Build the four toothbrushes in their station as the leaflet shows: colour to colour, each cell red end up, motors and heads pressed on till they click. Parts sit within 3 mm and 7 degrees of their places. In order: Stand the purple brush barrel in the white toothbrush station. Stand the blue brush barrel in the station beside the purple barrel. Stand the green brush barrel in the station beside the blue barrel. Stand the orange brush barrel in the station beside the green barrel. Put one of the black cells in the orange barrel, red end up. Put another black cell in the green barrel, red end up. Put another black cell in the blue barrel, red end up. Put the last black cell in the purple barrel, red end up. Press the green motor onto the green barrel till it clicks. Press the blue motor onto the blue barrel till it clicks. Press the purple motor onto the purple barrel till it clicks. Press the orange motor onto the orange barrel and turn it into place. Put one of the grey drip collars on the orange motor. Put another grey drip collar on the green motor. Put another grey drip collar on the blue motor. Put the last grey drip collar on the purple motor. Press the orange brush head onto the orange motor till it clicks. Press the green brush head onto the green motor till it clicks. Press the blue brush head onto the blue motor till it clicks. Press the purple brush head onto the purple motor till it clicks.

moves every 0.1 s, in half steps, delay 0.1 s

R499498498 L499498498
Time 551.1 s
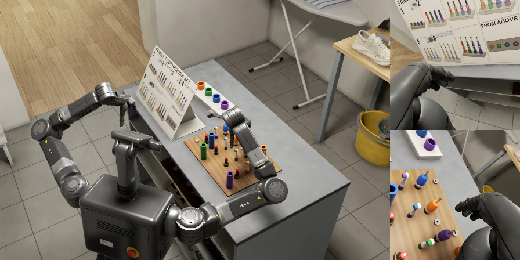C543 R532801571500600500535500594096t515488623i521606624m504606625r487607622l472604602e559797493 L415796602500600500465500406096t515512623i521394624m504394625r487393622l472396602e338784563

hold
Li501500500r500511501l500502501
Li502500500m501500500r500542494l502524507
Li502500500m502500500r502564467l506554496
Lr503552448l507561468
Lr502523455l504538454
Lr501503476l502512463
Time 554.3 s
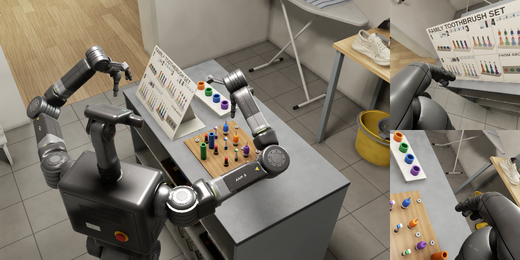C543 R532758571500600500535500594096t515488623i521606624m504606625r487607622l472604602e553747484 L415754601500600500465500406096t515512623i523394624m506394625r490460566l478462560e345751559

R499456498e498450496 L499458498e508466499
R500462500e498452496 L499460498e506468499
R501472497e500462496 L499472498e506478499
R501480497e501476497 L499482498e507490501
R499490498500500500500 Le508504503
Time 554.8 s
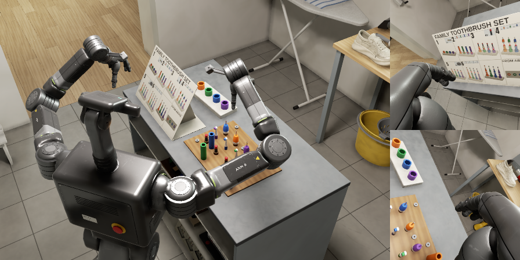C543 R532749571500600500535500594096t515488623i521606624m504606625r487607622l472604602e553735483 L415744602500600500465500406096t515512623i523394624m506394625r490460566l478462560e347742558

Re499500503 Le508506503
hold
L499492498500500500500
hold
hold
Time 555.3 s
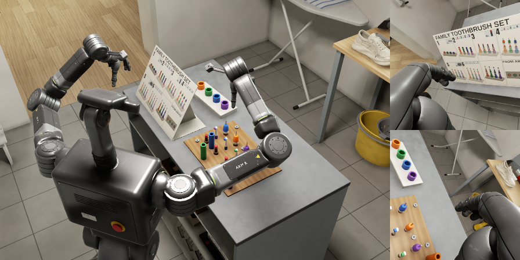C543 R532748571500600500535500594096t515488623i521606624m504606625r487607622l472604602e553734483 L415743602500600500465500406096t515512623i523394624m506394625r490460566l478462560e348743559

B500501496
B501502488
L498496496 B502503480
B503504472
B503505465
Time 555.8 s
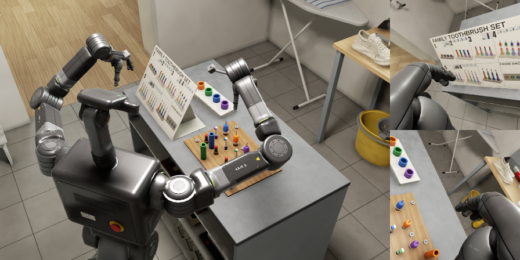C543 R536748567500600500539500592096t515488623i521606624m504606625r487607622l472604602e553734477 L420743603500600500461500408096t515512623i523394624m506394625r490460566l478462560e352743564

B504506457
B505506451
B505507445
B505508440
B506510434
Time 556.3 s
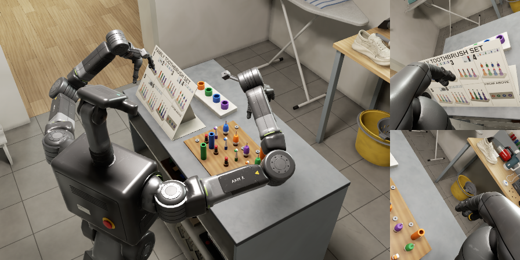C543 R550748552500600500553500585096t515488623i521606624m504606625r487607622l472604602e553734461 L441743605500600500447500415096t515512623i523394624m506394625r490460566l478462560e366743577

B507510428
B507510425
B508511422
B508511421
B508511419
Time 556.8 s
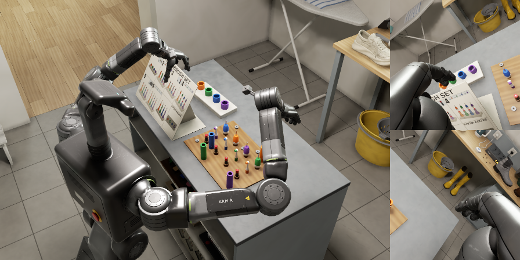C543 R568748518500600500576500565096t515488623i521606624m504606625r487607622l472604602e542734428 L480743601500600500424500435096t515512623i523394624m506394625r490460566l478462560e404743598

B508511416
B508511416
B508511416
B507511420
B507511421
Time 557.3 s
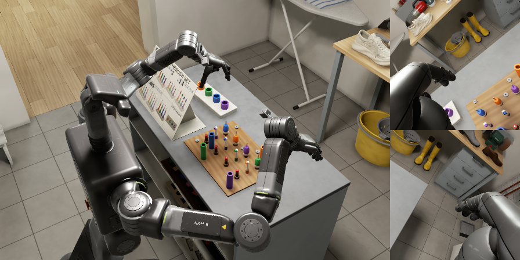C543 R575748478500600500592500538096t515488623i521606624m504606625r487607622l472604602e523734400 L518743585500600500408500461096t515512623i523394624m506394625r490460566l478462560e444743605

B507511423
B507510426
B507510430
B506509437
B506508442
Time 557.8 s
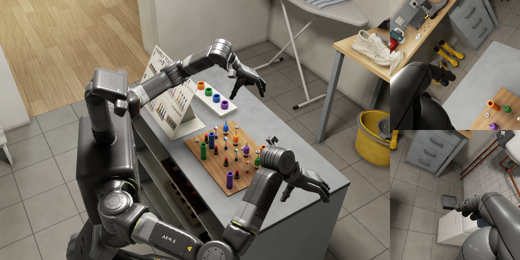C543 R571748446500600500599500514096t515488623i521606624m504606625r487607622l472604602e504734385 L543743563500600500401500486096t515512623i523394624m506394625r490460566l478462560e473743602

B505507447
B504507454
B503506460
B503504468
B502503475
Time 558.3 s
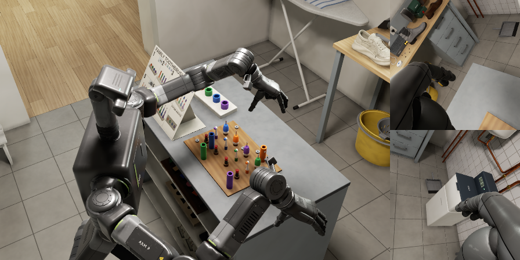C543 R563748421500600500600500494096t515488623i521606624m504606625r487607622l472604602e484734375 L559743542500600500400500506096t515512623i523394624m506394625r490460566l478462560e499743594

B502503483
B501502491
hold
hold
hold
